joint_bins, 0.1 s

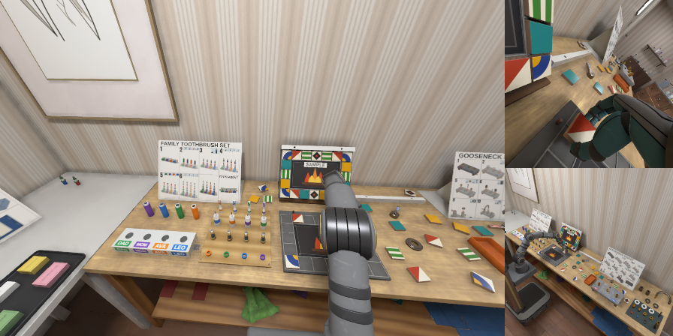R joints -4 37 -22 80 -28 59 90, 538 -203 56, 1 -2 -100, 0 -100 2, 39, tips 13 15 104, 17 66 105, 4 66 105. Torso joints 364. Base. Camera 28 165 615, 83 6 -55, 7 -100 0

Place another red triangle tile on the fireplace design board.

128 129 128 127 128 128 128 76 128 128 128 128 128 128 128 128 128 128 128 128 128
